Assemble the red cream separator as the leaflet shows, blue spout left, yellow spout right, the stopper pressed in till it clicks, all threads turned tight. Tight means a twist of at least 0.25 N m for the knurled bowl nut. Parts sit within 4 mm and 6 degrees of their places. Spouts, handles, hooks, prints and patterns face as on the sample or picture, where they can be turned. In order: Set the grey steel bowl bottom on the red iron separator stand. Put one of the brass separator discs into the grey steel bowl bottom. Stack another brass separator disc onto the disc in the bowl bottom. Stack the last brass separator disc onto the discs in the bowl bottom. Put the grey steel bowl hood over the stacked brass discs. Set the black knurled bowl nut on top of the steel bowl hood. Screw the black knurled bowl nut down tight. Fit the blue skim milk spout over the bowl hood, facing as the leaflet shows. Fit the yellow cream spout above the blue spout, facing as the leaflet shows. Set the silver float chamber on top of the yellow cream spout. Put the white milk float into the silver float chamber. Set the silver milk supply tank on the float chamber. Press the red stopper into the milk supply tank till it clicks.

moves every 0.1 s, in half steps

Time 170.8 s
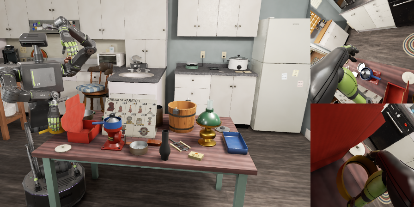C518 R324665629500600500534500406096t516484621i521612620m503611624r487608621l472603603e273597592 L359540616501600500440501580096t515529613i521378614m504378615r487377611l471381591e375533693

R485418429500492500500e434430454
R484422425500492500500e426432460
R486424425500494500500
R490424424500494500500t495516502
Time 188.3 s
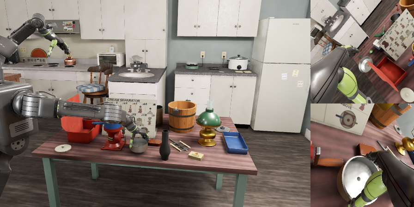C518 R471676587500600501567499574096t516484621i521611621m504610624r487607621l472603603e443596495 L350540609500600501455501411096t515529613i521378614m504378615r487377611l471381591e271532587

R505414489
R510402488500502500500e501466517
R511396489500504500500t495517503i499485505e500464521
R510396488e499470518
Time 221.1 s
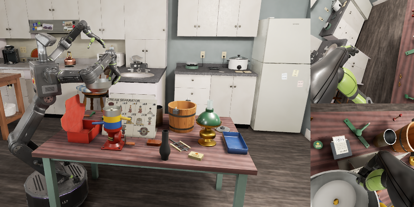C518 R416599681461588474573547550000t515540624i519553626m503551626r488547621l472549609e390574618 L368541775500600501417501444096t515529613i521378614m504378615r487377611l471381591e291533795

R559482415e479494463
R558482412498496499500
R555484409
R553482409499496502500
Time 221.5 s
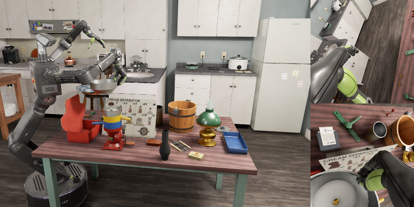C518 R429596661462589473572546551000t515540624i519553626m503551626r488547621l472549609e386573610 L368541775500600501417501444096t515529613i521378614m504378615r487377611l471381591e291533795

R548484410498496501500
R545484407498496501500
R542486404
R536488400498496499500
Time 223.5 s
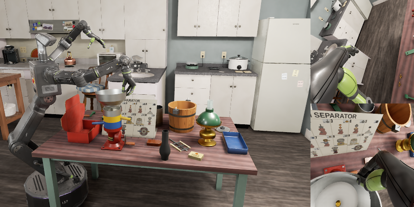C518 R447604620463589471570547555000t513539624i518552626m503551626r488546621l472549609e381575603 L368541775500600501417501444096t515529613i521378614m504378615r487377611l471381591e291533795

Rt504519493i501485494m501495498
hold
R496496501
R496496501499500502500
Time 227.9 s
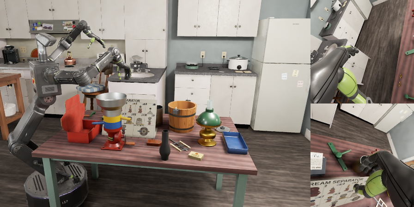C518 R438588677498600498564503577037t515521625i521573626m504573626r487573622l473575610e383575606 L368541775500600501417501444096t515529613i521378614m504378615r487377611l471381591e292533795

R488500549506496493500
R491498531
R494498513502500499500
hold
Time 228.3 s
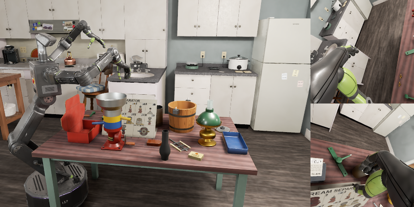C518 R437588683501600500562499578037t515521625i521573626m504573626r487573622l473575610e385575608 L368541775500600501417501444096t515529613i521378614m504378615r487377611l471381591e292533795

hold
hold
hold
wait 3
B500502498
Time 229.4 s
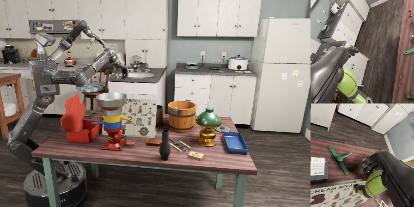C518 R431589680500600501567499574037t515521625i521573626m504573626r487573622l473575610e377575609 L367540776500600501414501449096t515529613i521378614m504378615r487377611l471381591e291534800

B497546462
B497552457
B497558452
B496562449
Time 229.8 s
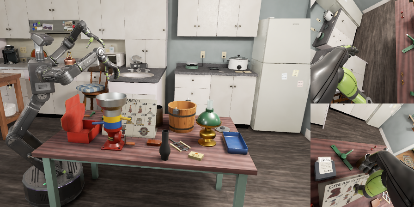C518 R414588680501600500576499565037t515521625i521573626m504573626r487573622l473575610e352575615 L364540784501600501408501461096t515529613i521378614m504378615r487377611l471381591e292534816

B496565446
B496566444
B497566444
B497565445
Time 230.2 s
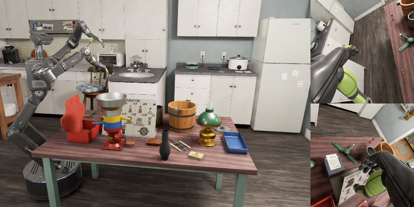C518 R395588680501600500585499553037t515521625i521573626m504573626r487573622l473575610e321575628 L361540790501600501403501475096t515529613i521378614m504378615r487377611l471381591e296533835

B497562448
B497558452
B497552457
B497545462
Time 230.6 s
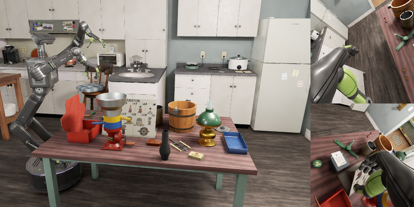C518 R378588685501600500592499539037t515521625i521573626m504573626r487573622l473575610e297575643 L360541799501600500401501490096t515529613i521378614m504378615r487377611l471381591e303533852

B497537468
B497529476
B498519484
B499509492
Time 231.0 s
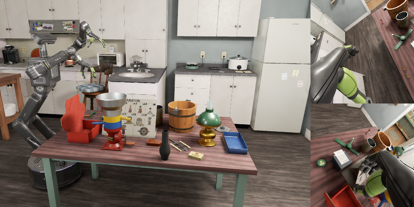C518 R369588688501600500595499532037t515521625i521573626m504573626r487573622l473575610e284575652 L360541803501600500400501497096t515529613i521378614m504378615r487377611l471381591e307533860

B501505499
B504510503
B508520506
B512530509
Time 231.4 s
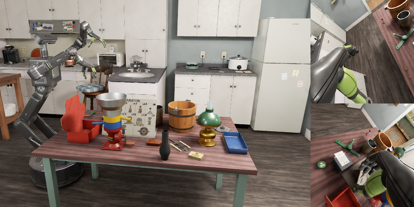C518 R371589692501600501594499533037t515521625i521573626m504573626r487573622l473575610e287575657 L362540807501600502400501497096t515529613i521378614m504378615r487377611l471381591e308533865

B515540512
B518548514
B520554516
B522557517
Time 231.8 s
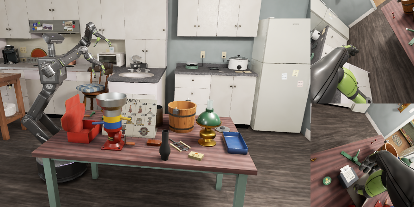C518 R381588719501600500593499537037t515521625i521573626m504573626r487573622l473575610e299575680 L368541834501600500400501492096t515529613i521378614m504378615r487377611l471381591e311534889

R496500493500500500500 B523560518
B523561518
B523562519
B522560518
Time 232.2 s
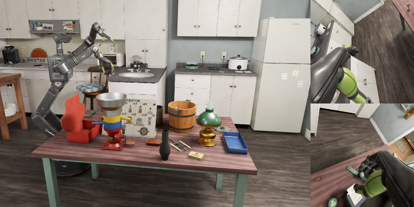C518 R395589757501600500590500543037t515521625i521573626m504573626r487573622l473575610e313575710 L374541871501600501401501486096t515529613i521378614m504378615r487377611l471381591e314533919

B521556517
B519550515
B517543513
B514535510
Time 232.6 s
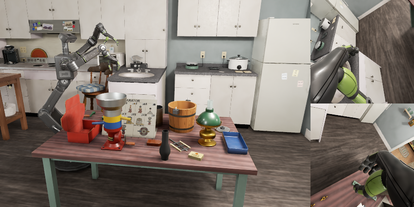C518 R403588786501600499589500546037t515521625i521573626m504573626r487573622l473575610e324575736 L377541899501600500402501482096t515529613i521378614m504378615r487377611l471381591e315533945

B510526508
B506516505
B503506502
B503501498
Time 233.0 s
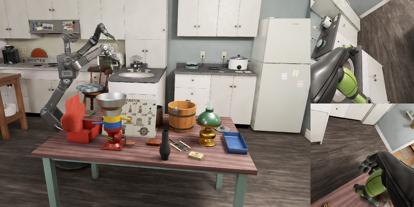C518 R405588794501600499588500548037t515521625i521573626m504573626r487573622l473575610e327575745 L378541907501600500402501481096t515529613i521378614m504378615r487377611l471381591e315533954

B507500495
B512502492
B518503489
B523503486
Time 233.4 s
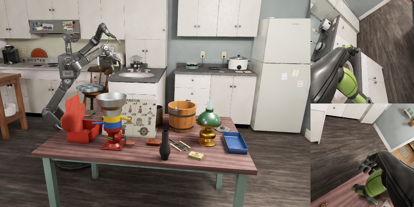C518 R409588791501600500589499545037t515521625i521573626m504573626r487573622l473575610e330575746 L384540904501600501401501484096t515529613i521378614m504378615r487377611l471381591e322533954

B529504483
B533504481
B537504478
R498498499 B540504475
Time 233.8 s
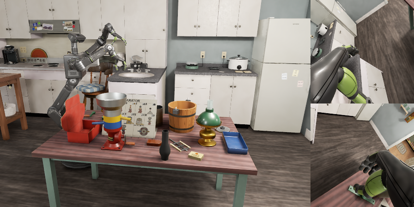C518 R419588787501600500592499539037t515521625i521573626m504573626r487573622l473575610e336575746 L401541901501600501401501490096t515529613i521378614m504378615r487377611l471381591e341533955

B544505472
B547506471
B551506469
B553506467
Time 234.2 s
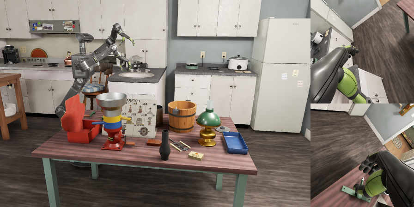C518 R431588779501600500595499531037t515521625i521573626m504573626r487573622l473575610e345575746 L425540895501600500400501499096t515529613i521378614m504378615r487377611l471381591e368533954

B556506465
B557506465
B558506464
B560506463
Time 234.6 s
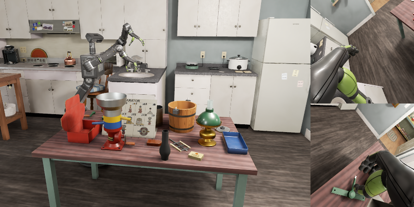C518 R446589768501600500598500520037t515521625i521573626m504573626r487573622l473575610e356575745 L452541883501600501400501510096t515529613i521378614m504378615r487377611l471381591e401533949

B560506463
B560506463
B559506464
B559507464
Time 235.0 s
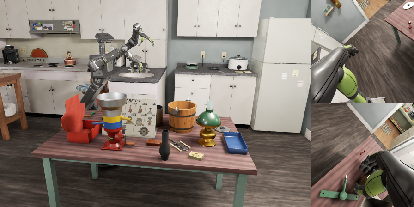C518 R459588756501600500600499509037t515521625i521573626m504573626r487573622l473575610e368575742 L478541870501600500402501521096t515529613i521378614m504378615r487377611l471381591e435533940

B558507465
B555506466
B552505468
B550505469
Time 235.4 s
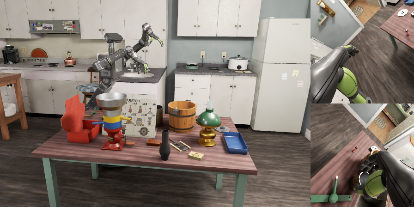C518 R471589743500600500600500499037t515521625i521573626m504573626r487573622l473575610e378575739 L501541854501600500405501531096t515529613i521378614m504378615r487377611l471381591e466533928

B547505471
B543505474
B539505476
B535504478
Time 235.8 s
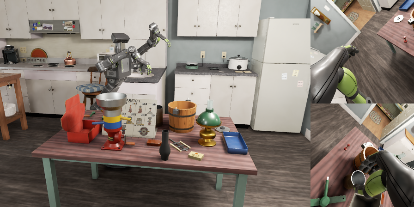C518 R478589732500600500600500491037t515521625i521573626m504573626r487573622l473575610e386575735 L517541841501600500408501538096t515529613i521378614m504378615r487377611l471381591e489533917

B531504481
B527503484
B522503486
B516502489
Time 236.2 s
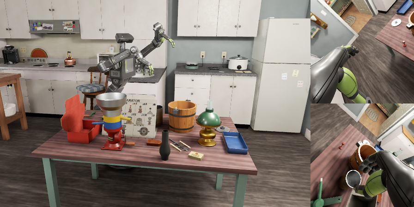C518 R482589725500600500599500486037t515521625i521573626m504573626r487573622l473575610e391575733 L527541832501600500410501543096t515529613i521378614m504378615r487377611l471381591e503533909

B511502493
B506501497
hold
hold
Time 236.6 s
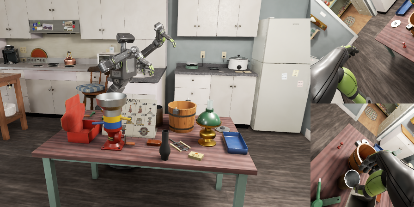C518 R483588724500600499599499485037t515521625i521573626m504573626r487573622l473575610e392575732 L528540831501600500410501543096t515529613i521378614m504378615r487377611l471381591e507533907

hold
hold
hold
hold
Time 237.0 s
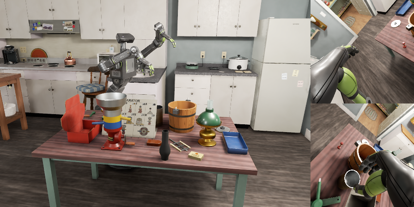C518 R483589724500600500599500485037t515521625i521573626m504573626r487573622l473575610e392575732 L528541830501600500410501543096t515529613i521378614m504378615r487377611l471381591e507533907

hold
hold
hold
hold
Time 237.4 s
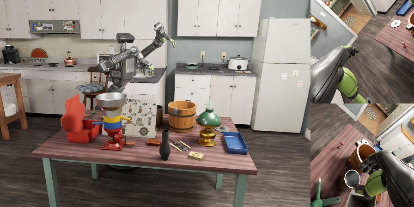C518 R483588724500600499599499485037t515521625i521573626m504573626r487573622l473575610e392575732 L528541830501600500410501543096t515529613i521378614m504378615r487377611l471381591e507533907

B502499499
B508495495
B518489490
B529483485
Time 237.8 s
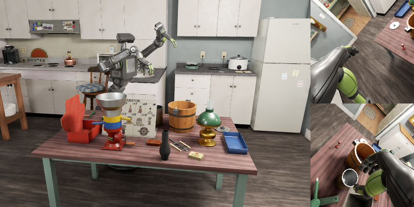C518 R482587719501600499599499483037t515521625i521573626m504573626r487573622l473575610e393575729 L530540825501600499411501545096t515529613i521378614m504378615r487377611l471381591e510533902

B537478480
B544474476
B549471473
B551469472
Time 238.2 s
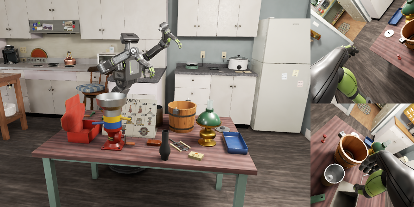C518 R485589693500600499597500476037t515521625i521573626m504573626r487573622l473575610e395575713 L540541795501600500414501552096t515529613i521378614m504378615r487377611l471381591e524533877

B551469472
B550470473
B546472474
B541475477
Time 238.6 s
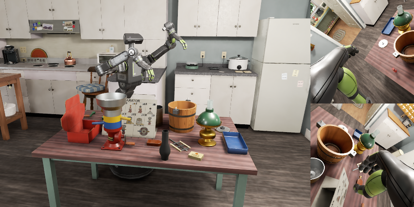C518 R484589666500600500595500468037t515521625i521573626m504573626r487573622l473575610e395575693 L547541763501600500419501559096t515529613i521378614m504378615r487377611l471381591e538533846

B533480482
B525485486
B516491491
hold
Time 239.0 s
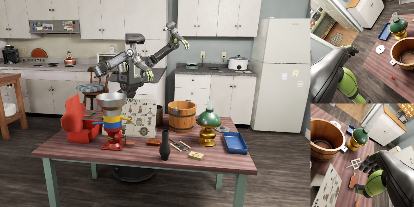C518 R482589655500600500594500465037t515521625i521573626m504573626r487573622l473575610e395575683 L549541749501600500421501562096t515529613i521378614m504378615r487377611l471381591e545533830

hold
hold
hold
hold
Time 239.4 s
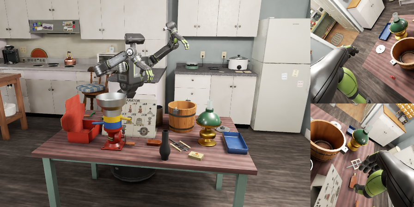C518 R482588656500600499594499465037t515521625i521573626m504573626r487573622l473575610e395575683 L549540751501600500421501561096t515529613i521378614m504378615r487377611l471381591e545533829

hold
hold
hold
hold
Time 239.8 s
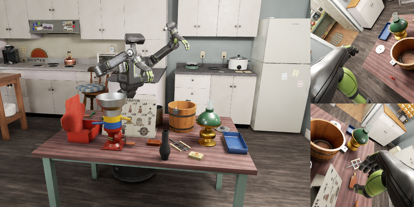C518 R482589655500600500594500465037t515521625i521573626m504573626r487573622l473575610e395575683 L549541749501600500421501561096t515529613i521378614m504378615r487377611l471381591e545533829

hold
R507500512
R515506521
R527512537
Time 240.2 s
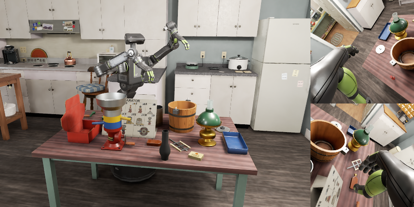C518 R485590658500600499594499465037t515521625i521573626m504573626r487573622l473575610e396575682 L549541750501600500421501561096t515529613i521378614m504378615r487377611l471381591e545533829

R540516551
R550522566
R557526578
R562528582
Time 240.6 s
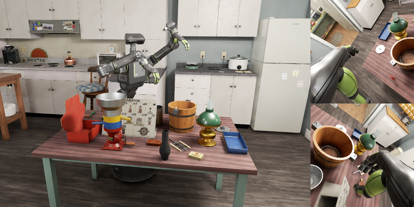C518 R496595673500600499594500465037t515521625i521573626m504573626r487573622l473575610e402576681 L549541750501600500421501561096t515529613i521378614m504378615r487377611l471381591e545533829

R565526579e554494492
R568528577
R568528575500498500500
R570530576
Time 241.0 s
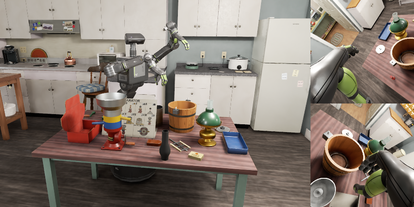C518 R509601687500600499594500465037t515521625i521573626m504573626r487573622l473575610e415576680 L549541750501600500421501561096t515529613i521378614m504378615r487377611l471381591e545533829

R571528574500498500500
R571526572
R574526571501498498500e585500514 L499498504
R574528569499498498500
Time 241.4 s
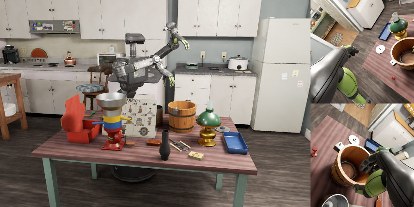C518 R527608704500600500594500467037t515521625i521573626m504573626r487573622l473575610e433576681 L549541750501600500421501561096t515529613i521378614m504378615r487377611l471381591e545533829

R573528566498498499500
R575528567500498500500
R575528567501498498500
R575530565e578508539
